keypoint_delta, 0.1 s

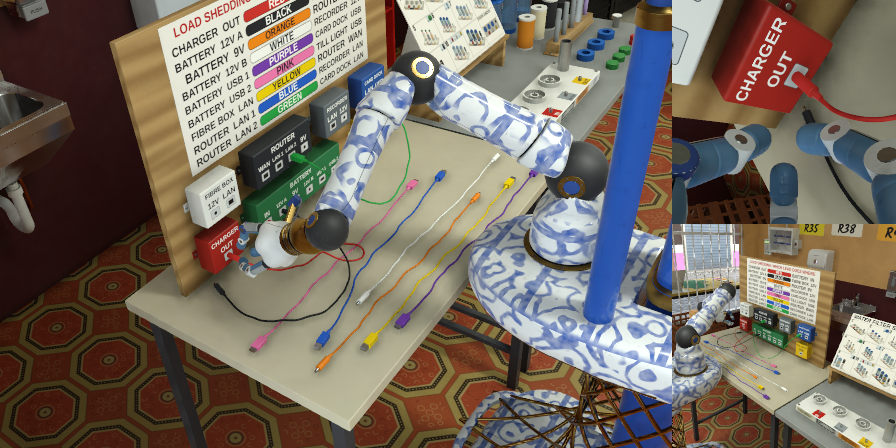R -239 852 1064, -67 55 49, 44 83 -33, 19, tips 0 -18 146, 15 8 147, -15 9 146. Base. Camera 975, -5 60 80, 100 8 0

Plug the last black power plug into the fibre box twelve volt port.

R482505503522548481539542469t500500500i500500500m500500500 B500500500
